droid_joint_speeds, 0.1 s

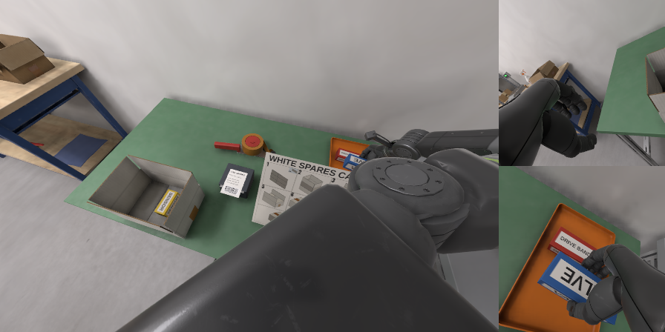R joints 67 121 -116 104 60 -23 68, 106 -641 97, -3 22 -97, 50 -84 -21, 46, tips 16 19 124, 21 80 125, 4 80 125, -12 79 122, -27 77 110. L joints -24 72 38 115 86 -52 -7, 421 417 336, 32 -11 -94, -88 32 -34, 40, tips 15 -20 125, 21 -74 125, 4 -75 125, -12 -74 121, -27 -77 109. Torso joints 376. Base. Head -34 57. Camera 47 -40 675, 46 -30 -84, -55 -83 0

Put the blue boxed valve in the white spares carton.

[-0.33, 0.42, 0.77, 0.33, 0.80, -0.39, -0.63, 0.67, 0.000, 0.000, 0.000, 0.000, 0.000, 0.000, 0.000, 0.000, 0.000, 0.000, 0.000, 0.000, 0.000, 0.000, 0.000, -0.01, 0.00, -0.02, 0.00, -0.01, 0.02, -0.01, 0.59, 0.000, 0.000, 0.000, 0.000, 0.000, 0.000, 0.000, 0.000, 0.000, 0.000, 0.000, 0.000, 0.000, 0.000, 0.000, 0.007, 0.000, 0.000, 0.00, 0.00, 0.00]
